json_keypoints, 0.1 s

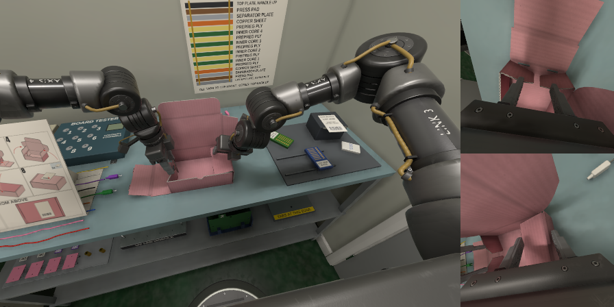R 564 -67 75, 52 30 -80, 2 -94 -34, 57. L 543 122 72, 1 -15 -99, 100 2 1, 53. Base. Head -10 47. Camera 127 -15 539, 67 -12 -73, -17 -98 0
{"right": {"points": [501.6, -102.7, 171.5, 563.0, -30.8, 88.3, 564.5, -103.0, 62.3]}, "left": {"points": [541.8, 140.0, 190.9, 579.8, 123.3, 72.5, 506.6, 121.5, 71.9]}, "base": [0.0, 0.0, 0.000], "head": [-0.175, 0.820]}

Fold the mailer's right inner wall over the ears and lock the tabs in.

{"right": {"points": [499.0, -84.5, 171.7, 564.0, -30.3, 79.9, 565.4, -98.8, 66.9]}, "left": {"points": [543.3, 141.2, 182.1, 581.0, 125.3, 63.3, 506.8, 123.5, 63.2]}}
